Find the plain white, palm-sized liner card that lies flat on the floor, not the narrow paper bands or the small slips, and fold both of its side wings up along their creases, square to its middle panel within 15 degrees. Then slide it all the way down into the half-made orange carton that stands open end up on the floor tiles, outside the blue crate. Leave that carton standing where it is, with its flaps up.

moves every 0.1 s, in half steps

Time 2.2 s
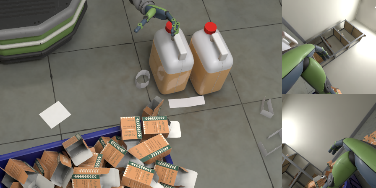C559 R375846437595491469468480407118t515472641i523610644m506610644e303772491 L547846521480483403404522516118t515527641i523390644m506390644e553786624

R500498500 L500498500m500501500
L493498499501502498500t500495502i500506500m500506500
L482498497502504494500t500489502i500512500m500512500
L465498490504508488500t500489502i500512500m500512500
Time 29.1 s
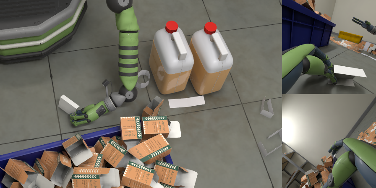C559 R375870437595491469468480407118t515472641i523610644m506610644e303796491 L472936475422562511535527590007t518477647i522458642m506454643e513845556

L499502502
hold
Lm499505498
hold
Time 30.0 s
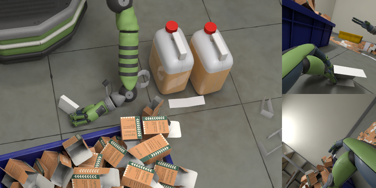C559 R375870437595491469468480407118t515472641i523610644m506610644e303796491 L472936475422562511535528590006t517478647i522458642m506455643e513845556

hold
hold
hold
L500498503t500494500i499503499m500502499
L500496503t500501500i500501500m500501500
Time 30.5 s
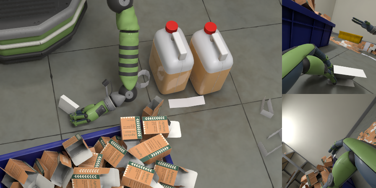C559 R375870437595491469468480407118t515472641i523610644m506610644e303796491 L472936475422562511535528590006t517478647i522458643m506455643e514845556

L500496503504498498500i500499500m500499500
L499496502508494496500t500502500i500498500m500498500
L498496503512490494500t500502500i500497500m500497500
L495496504513486493500t500503500i500497500m500497500
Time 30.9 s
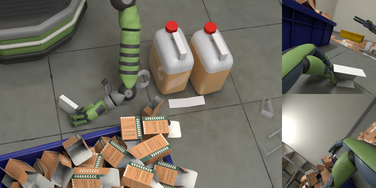C559 R375870437595491469468480407118t515472641i523610644m506610644e303796491 L472936475423563511533524591011t517480647i522456643m506453644e517844558

L498496503513486493500i500494500m500494500
L495498504512488494500t499501500i501488501m500490500
Lt498499500i501489501m500491500
Lt498498499
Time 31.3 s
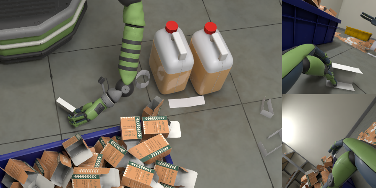C559 R375870437595491469468480407118t515472641i523610644m506610644e303796491 L471936476425565511527516595023t516482647i523445644m506444643e523841562

L500498500501500498500t499496499i500497500
Lt500496500
Lt500497500
hold
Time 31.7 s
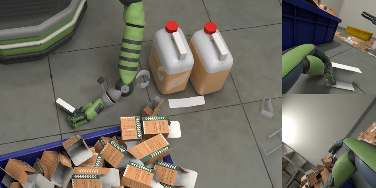C559 R375870437595491469468480407118t515472641i523610644m506610644e303796491 L472936476425565511527515595021t515477647i523442644m506442644e523841562

Lt500497500i500502500m500502500
L504500505499498502500t500495500i500504500m500505500
L505500509496496502500i500504500
L507502511495494504500t500496499i500505500m500505500
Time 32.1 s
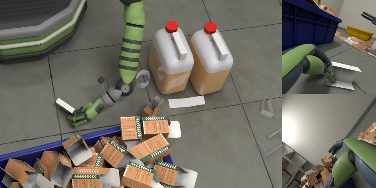C559 R375870437595491469468480407118t515472641i523610644m506610644e303796491 L472936476425565510527515595014t515473647i523445644m506445644e524841563

L507502511495492504500t500496499i500505500m500505500
L505502509496494505500t500495499i500505500m500505500
L505502509496494505500t499495499i500505500m500505500
Lt499495499i500505500m500505500
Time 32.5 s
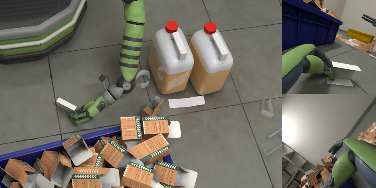C559 R375870437595491469468480407118t515472641i523610644m506610644e303796491 L473936478423563505522519596000t515466646i523451644m506451644e524843567

Lt500498500i500501499m500501499
Lt501493500i499504497m500503498
Lt501487499i498507496m500504497
Lt501488499
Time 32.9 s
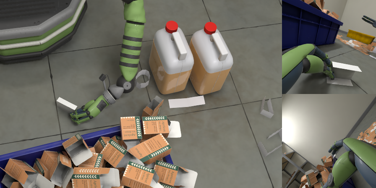C559 R375870437595491469468480407118t515472641i523610644m506610644e303796491 L473936478422563504521520596000t515464646i523451644m506451644e524844567

Lt501491499i498506497
hold
hold
L500500503492500504500
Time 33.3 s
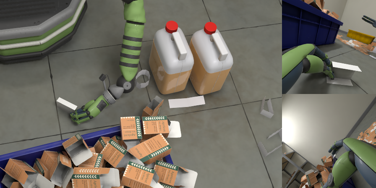C559 R375870437595491469468480407118t515472641i523610644m506610644e303796491 L473936478422563504521519596000t515464646i522451643m507451644e524844567

L502500504485500506500
L502502507480500510500
L502500507480500510500
L501500506484500508500i499506498e480518502
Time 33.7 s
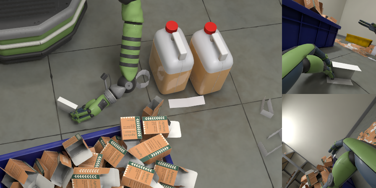C559 R375870437595491469468480407118t515472641i523610644m506610644e303796491 L473936478420559499520529593000t515464646i522451643m507451644e521848570

L502500504488498506500
hold
hold
L500498500500500500500t501490500i499507497
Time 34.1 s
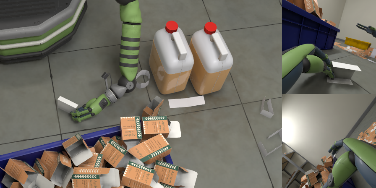C559 R375870437595491469468480407118t515472641i523610644m506610644e303796491 L473936479418557495518535592000t515464646i523451644m507451644e519849570

Lt501492500i499506497m499504498
hold
hold
hold
L503486500500498497500e522482502
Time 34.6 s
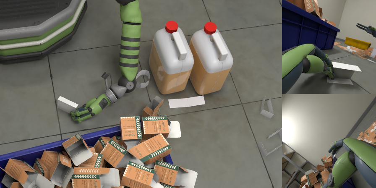C559 R375870437595491469468480407118t515472641i523610644m506610644e303796491 L473936479418557495519534592000t515464646i523451644m506451644e519849570

L508472499502496494500e545466510
L517448501503494487500e578442527
L526428502505490481500e592426544
L532408505507486475500e604406552
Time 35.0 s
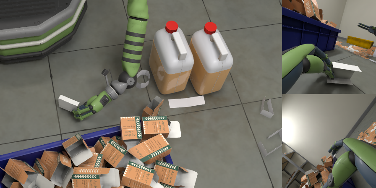C559 R375870437595491469468480407118t515472641i523610644m506610644e303796491 L476930478422562494518532593000t515464646i523451643m506451644e530842573

L536400505509482469500t502490499
L537404508510480465500t502488499i498507497m500505498
L535414510511480463500t502486498i498508496m500505497
L534428511509480462500
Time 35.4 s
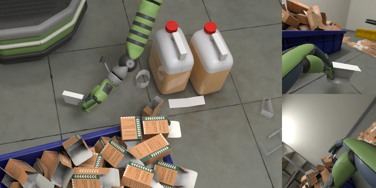C559 R375870437595491469468480407118t515472641i523610644m506610644e303796491 L483915479437577490513523596000t515464646i523451643m506451644e546822581

L533438510511478460500
L531444509511478460500
L531446509512478459500
L531448509512478459500
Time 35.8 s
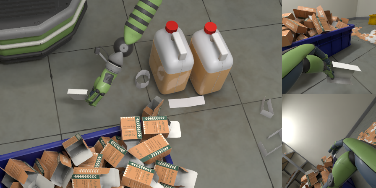C559 R375870437595491469468480407118t515472641i523610644m506610644e303796491 L490906481458590488504515599000t515464646i523451643m506451643e553802578

L529448508512478459500
L532448507512478459500
L532448507512478459500
L532448507510478457500
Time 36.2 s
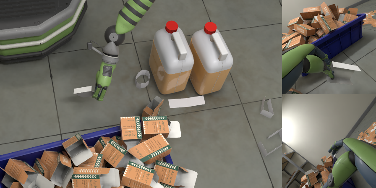C559 R375870437595491469468480407118t515472641i523610644m506610644e303796491 L496898482482598491494508599000t515464646i523451643m506451643e552782567

L529448508510478457500
L531450506512478459500
L531452506513478457500
L532452505513478457500
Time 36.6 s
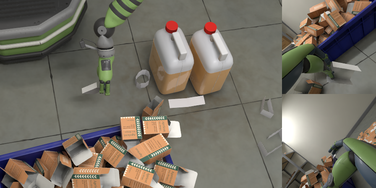C559 R375870437595491469468480407118t515472641i523610644m506610644e303796491 L503890484506600496482505598000t515464646i523451643m506451643e546767556

L531452506513478457500
L535456504512478459500
L536460503512478459500e452470445
L546472500512478459500e455488450
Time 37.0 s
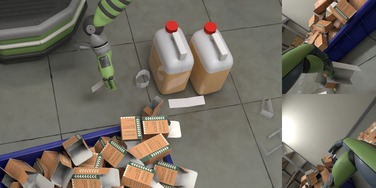C559 R375870437595491469468480407118t515472641i523610644m506610644e303796491 L510882485530595505471504596000t515464646i523451643m506451643e538758546

L554480496512476459500e460502451
L566492493512476459500e461518452
L573500491512476459500
L580508488512478459500
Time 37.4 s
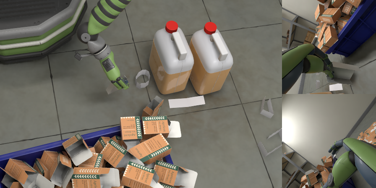C559 R375870437595491469468480407118t515472641i523610644m506610644e303796491 L522879485550585517459506591000t515464646i523451643m506451643e532759539

L583510488512478459500
L584510487512478459500e465552457
L583512488512478459500e470558464
L577512489509480462500
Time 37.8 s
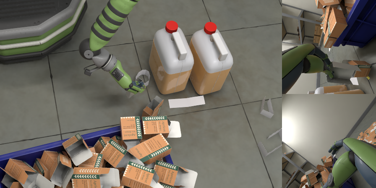C559 R375870437595491469468480407118t515472641i523610644m506610644e303796491 L535880484564571529450510586000t515464646i523451643m506451643e526766532

L567510491509482466500
L551506494507488475500t502489499i499507497
L536504495505492481500t502490499m500505498
L521502499503496490500t501492499i499506498m500504498
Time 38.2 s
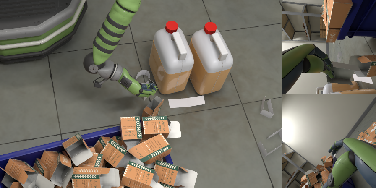C559 R375870437595491469468480407118t515472641i523610644m506610644e303796491 L547881483573556539444515581000t516464646i523451643m506451643e522773528

hold
hold
hold
L502502497
L508508493501500498500
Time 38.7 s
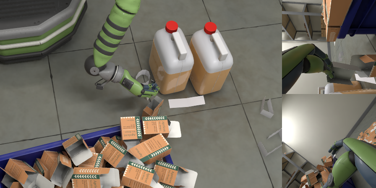C559 R375870437595491469468480407118t515472641i523610644m506610644e303796491 L549881483574554540444516581000t516464646i523451644m506451644e522774528

L514514488
L518516486502500497500
L519518485
L519518485502502497500
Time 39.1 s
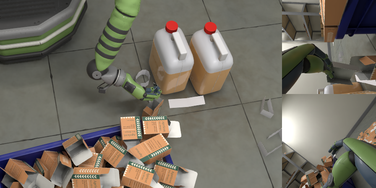C559 R375870437595491469468480407118t515472641i523610644m506610644e303796491 L551884481574553541444516581000t516464646i523451644m506451644e521778527

L518520486
L517518488502502497500
L512518494
L507520501
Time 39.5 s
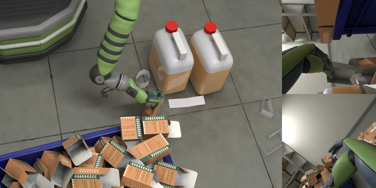C559 R375870437595491469468480407118t515472641i523610644m506610644e303796491 L554888479576551541445516582000t516464646i523451644m506451644e519782526

L503516502
L500512500499500502500
L497506498496500502500
L495502496495500504500
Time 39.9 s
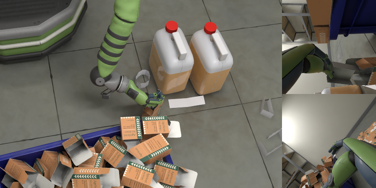C559 R375870437595491469468480407118t515472641i523610644m506610644e303796491 L555890479575551541445516582000t516464646i523451644m506451644e519784526

L498500499492500507500
L502498504491500508500
L508500509487498510500
L509500512486498512500
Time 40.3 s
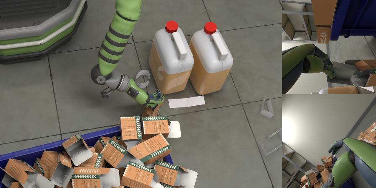C559 R375870437595491469468480407118t515472641i523610644m506610644e303796491 L554891479573556539444518581000t516464646i523451644m506451644e521782527

L511500511486500512500e533490526
L509500512486500512500t502491499e530490523
L510500513484500511500
L510500513483500512500
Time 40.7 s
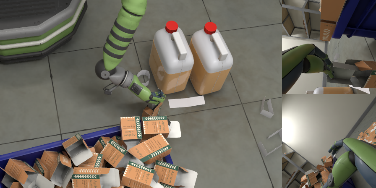C559 R375870437595491469468480407118t515472641i523610644m506610644e303796491 L556891480569563534442520579000t516464646i523451644m506451644e526780531

L509502515483500512500
L510504513483500512500
L507508513483500512500
L510506513481500511500
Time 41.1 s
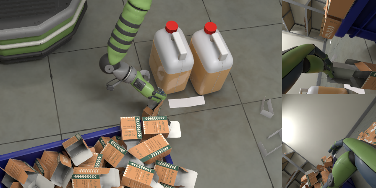C559 R375870437595491469468480407118t515472641i523610644m506610644e303796491 L557893482564572527441524577000t516464646i523451644m506451644e531778535

L509506515483500509500
L509506515483500509500
L507508513485500509500
L505504509487500507500
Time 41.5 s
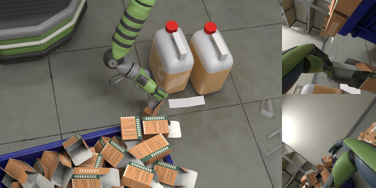C559 R375870437595491469468480407118t515472641i523610644m506610644e303796491 L558894484561577520440528575000t516464646i523451644m506451644e534777539

L504502505
hold
hold
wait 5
L500502500497500500500
